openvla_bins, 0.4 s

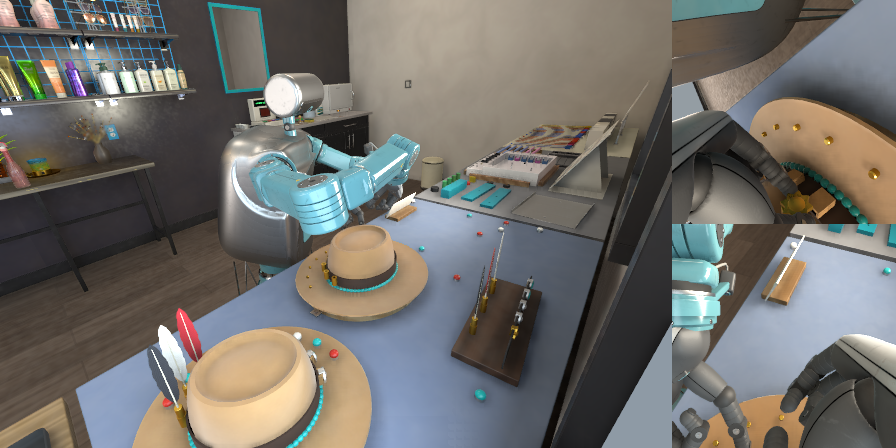R 110 -40 890, -55 71 45, 67 4 74, 7, tips 18 31 107, 18 63 108, 6 43 74. L 60 23 929, 37 84 -41, 92 -40 0, 10, tips 16 -28 124, 16 -63 126, 6 -45 63. Base. Camera 1320, -6 -90 -44

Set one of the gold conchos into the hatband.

128 128 128 128 128 128 19 128 128 128 128 128 128 128 128 128 129 135 123 125 136 128 0 127 128 127 128 128 128 128 128 128 128 128 128
